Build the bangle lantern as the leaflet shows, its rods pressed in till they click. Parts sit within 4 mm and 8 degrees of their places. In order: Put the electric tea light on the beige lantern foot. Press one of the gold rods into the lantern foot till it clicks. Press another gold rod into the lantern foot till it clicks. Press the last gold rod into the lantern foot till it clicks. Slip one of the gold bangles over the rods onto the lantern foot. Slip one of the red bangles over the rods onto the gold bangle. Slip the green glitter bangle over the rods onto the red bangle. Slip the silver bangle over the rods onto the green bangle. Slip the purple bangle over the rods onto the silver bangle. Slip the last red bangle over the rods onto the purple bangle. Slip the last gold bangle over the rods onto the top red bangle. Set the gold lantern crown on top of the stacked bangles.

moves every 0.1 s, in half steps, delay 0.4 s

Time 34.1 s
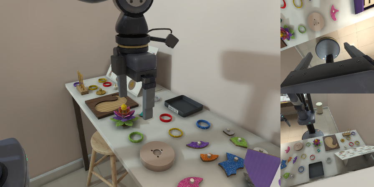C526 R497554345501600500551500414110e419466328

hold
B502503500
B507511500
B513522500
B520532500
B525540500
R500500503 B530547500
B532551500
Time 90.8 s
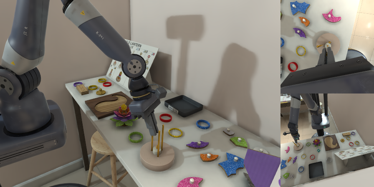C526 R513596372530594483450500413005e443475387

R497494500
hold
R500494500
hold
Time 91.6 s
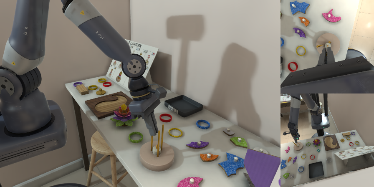C526 R513596372529594483450500413005e443475387

R497498500
R497480500
R497460502
R488448520501496502500
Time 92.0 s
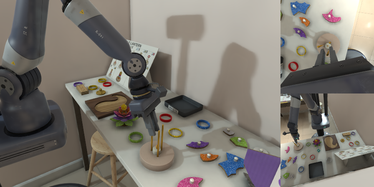C526 R513595372530594483450500413017e442474387

R475450542503492508540
R461472568507490512540
R449494585508488514540
R444504594508486517540
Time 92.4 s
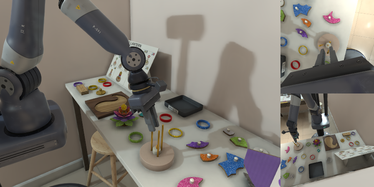C526 R512589373530594483451500413017e439473387

R442504595506484518538
R444504594506484518500
R443504592508486517500
R444506591508486517500
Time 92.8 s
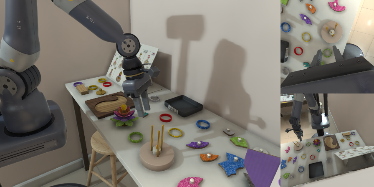C526 R502584391521597491459500409047e429469392

R443508592507484519500
R443508592506484521500
R445508593505486519500
R446510590505486516500
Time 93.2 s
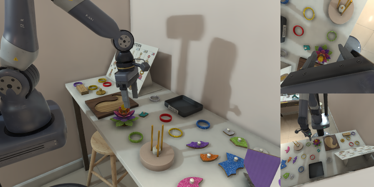C526 R489585412509600497470500405076e426468398

R444510591506486518500
R443512592505486519500
R444514591502484519500
R444516591502484519500
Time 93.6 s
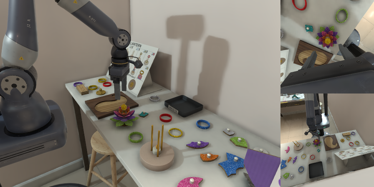C526 R477587432496600500481500402076e427469404

R446516590502486519500
R446518590502486519500
R445520588502486519500
R446520587502486519500
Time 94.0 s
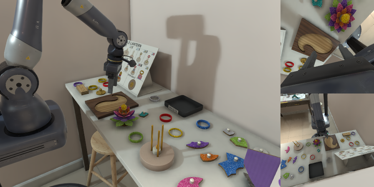C526 R465590452482598501493499400076e429472414

R446522587502486519500
R446524587501486517500
R446524587499486518500
R446524584499486518500
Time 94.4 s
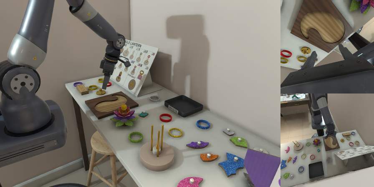C526 R454594469470595499503499400076e431477424

R448526583498486517500
R446526584498486517500
R446524584498488517500
R448524583496488518500
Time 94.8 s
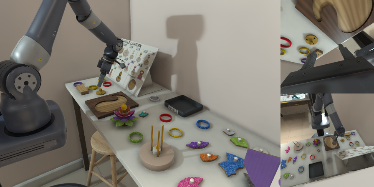C526 R441599491457590493515500401076e433489443

R452522578498488517500
R459522562498490514500
R472518542499492508500
R486514521499496506500
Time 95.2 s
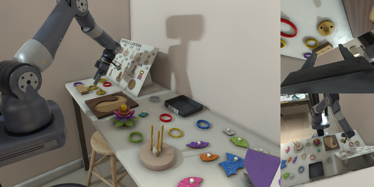C526 R429605510447583485526499403076e432504459

R496508505
R500504497
hold
hold
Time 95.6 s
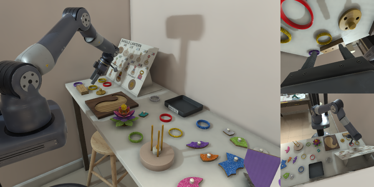C526 R423609520442579480532499405076e430516467

hold
hold
hold
R499498496
hold
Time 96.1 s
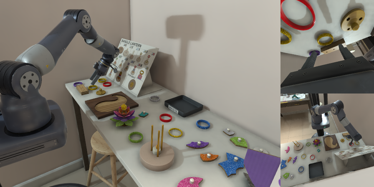C526 R423610520441579480531500405076e431517467

R500496497
hold
R500498497
hold
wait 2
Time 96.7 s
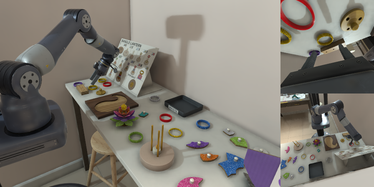C526 R423610520441579480531500405076e431516467

hold
R500518497
R500538497
R500540497
R499530498502500499478
R499518498
R499508496
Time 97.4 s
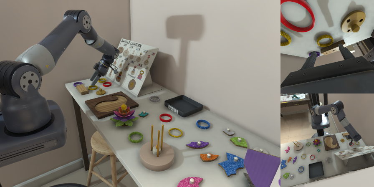C526 R423614520441578480532500405076e431519468

R500502497
R500500497500500500493
hold
hold
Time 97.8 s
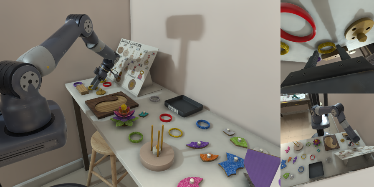C526 R423619520442579481532500405058e432522469

R500478497
R502456493500502500500
R517442469500504500500
R533440441500508500500
R545450425500512500500
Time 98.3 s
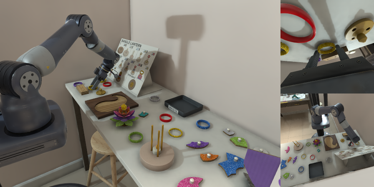C526 R423617520442579481532500405058e431521468

R551462415500514500500
R551468412500514500500
R553468411500514500500
R553468411498512501500
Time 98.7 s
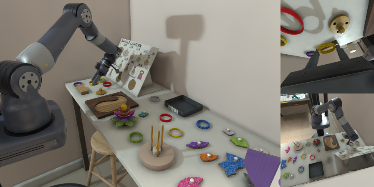C526 R430606509441579485526500403058e434507459

R553470411498514501500
R551472412499514498500
R553472408499514498500
R554472410500512500500
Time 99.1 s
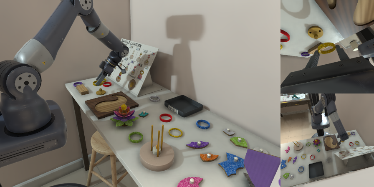C526 R441599490439579491515501401058e440495446

R554474410500512500500
R553476411500514500500
R553476411500514500500
R553478411498514501500
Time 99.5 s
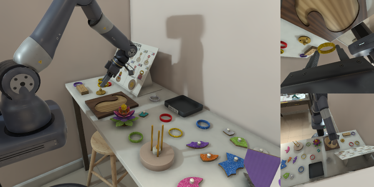C526 R453593471438579498504500400058e445488432

R554480413497514500500
R554482410499514498500
R554482410500514500500
R554484410500514500500
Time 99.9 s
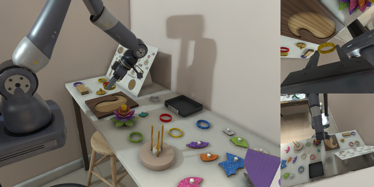C526 R465588452438578505493501400058e449484419

R554486413500512500500
R554488410500512500500
R555490412500514500500
R557492410499514498500
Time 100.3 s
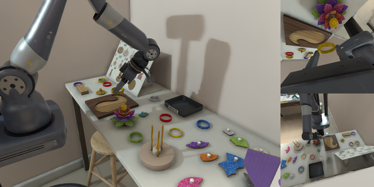C526 R477585432439579512482500402058e452483407

R554494410499514498500
R554494410498514501500
R556494409500514500500
R555494412500514500500
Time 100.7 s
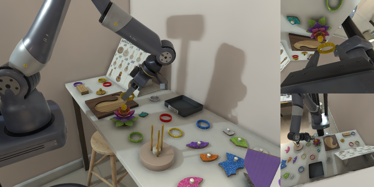C526 R490582412441579518472501404058e457485396

R555494412499514498500
R555496412499514498500
R551496415500514500500
R541502433500512500500
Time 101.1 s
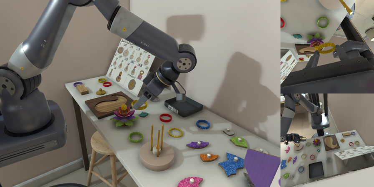C526 R502581392443578524461500408058e464491385

R526508455500508500500
R511510479
R504508495
hold
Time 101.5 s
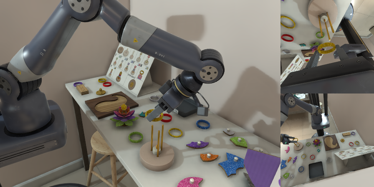C526 R513580374446578530452500412058e470499374

R498500501
hold
hold
hold
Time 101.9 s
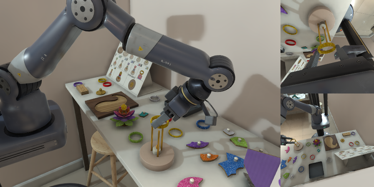C526 R515582372446578531451500413058e471502372

hold
R497498502
hold
R497500502
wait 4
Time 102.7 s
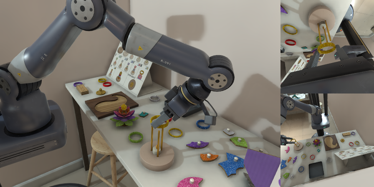C526 R515582372446579531451500413058e471502372

hold
R496506498
R493514498
R493518498
R496520498
R499536498
R498558501
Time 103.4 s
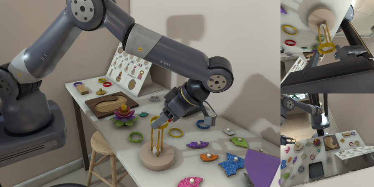C526 R514584372446578531451500413058e471502372

R498576501
R498582501499500498500
R497578500
R497568500
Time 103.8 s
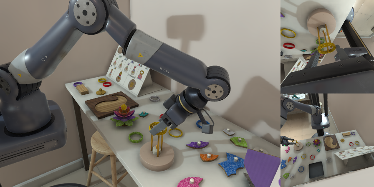C526 R514591371446578531451500413058e473504372

R499542498
R500520500
R498506501
hold
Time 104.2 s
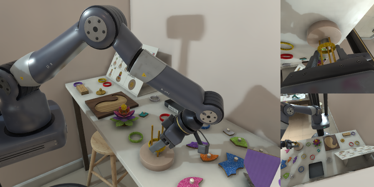C526 R514610372446579531451500413058e479515370

hold
R498500501500500500515
hold
hold
hold
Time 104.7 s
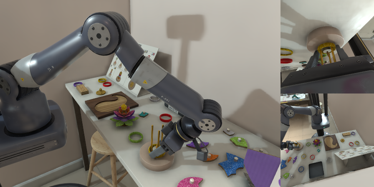C526 R514612371446579530451500413058e479516370

R497486500
R497464500
R500436503
R502410509500502500500
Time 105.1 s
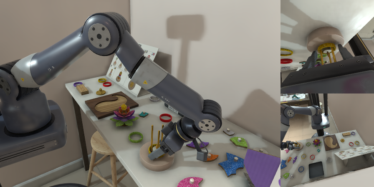C526 R514613372446579530451500413073e479516370

R504400522
R508400539500504500500
R515420565500506500504
R519452587500508500500
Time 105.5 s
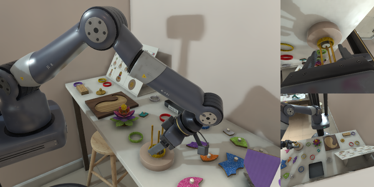C526 R514603372447579531450500413073e476509372

R523484601501510502500
R525504607500510500500
R524522606500510500500
R521534602502510499500
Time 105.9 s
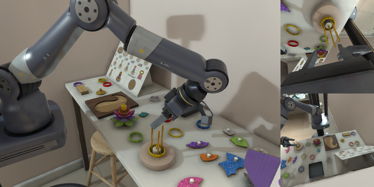C526 R517584383448579532447500415077e472501379

R522544597502510499500
R522552594500510500500
R520558591500510500500
R519562589502510499500
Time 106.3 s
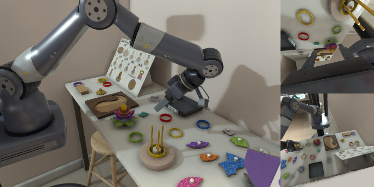C526 R522586406450579536441499419077e475505389

R515560569502508499500
R509558538
R502546516
R500524503
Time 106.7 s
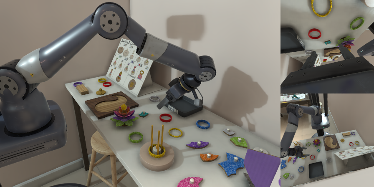C526 R527598427453579539436500423077e481515398

R499508498
hold
hold
hold
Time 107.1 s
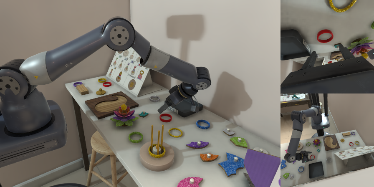C526 R529609435453579541434500425077e483522401

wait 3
R498498497
hold
R499500498
hold
hold
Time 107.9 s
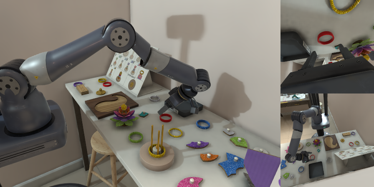C526 R529610435454579541434500425077e483522401

hold
hold
hold
hold
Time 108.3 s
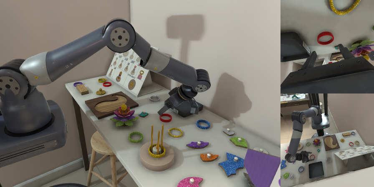C526 R529610434454579541434500425077e483522401

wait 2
R501518492
R503536488
R501538492
R498530497500500500477
R499518498
R500508500
R500502500
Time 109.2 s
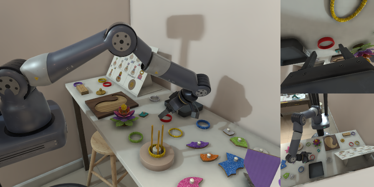C526 R530616433454579541434500425077e485526400

R497500500
hold
R497500500500500500494
hold
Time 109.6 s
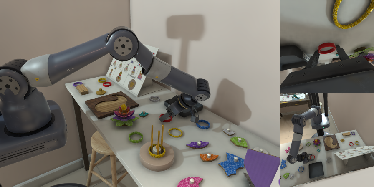C526 R530619433454579541434500425058e486528400

hold
R497480500
R496456495
R494432476
R487422454500496500500
R481424433500492500500
R478432423500492500500
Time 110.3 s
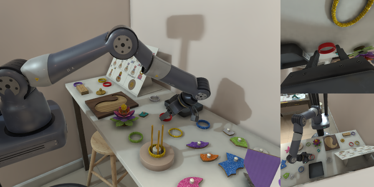C526 R530614432454579541434500425058e485525400

R478436416500492500500
R477440414500490500500
R476444410500490500500
R475450408498490501500
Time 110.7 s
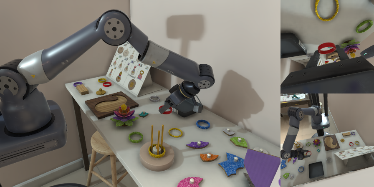C526 R526599419453579539437500423058e480512393

R475458408500490503500
R474466404501490502500
R474476401500490500500
R474482404499490498500
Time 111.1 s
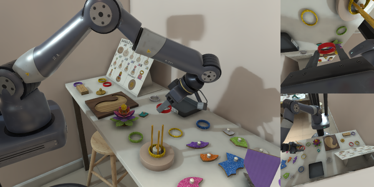C526 R521587400450579536442500418058e475504385

R478492423500492500500
R485502448500494500500
R492508476
R496508495
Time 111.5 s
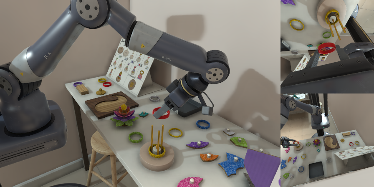C526 R516581379448579532448500414058e471501375

hold
hold
hold
hold
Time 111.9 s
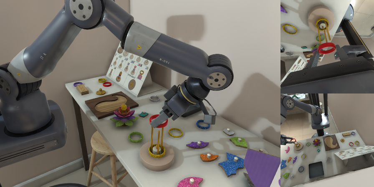C526 R514582372447579531451500413058e471501372

hold
R498500501
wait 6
R496506498
R495516496
R496518498
R497518500
R498532501
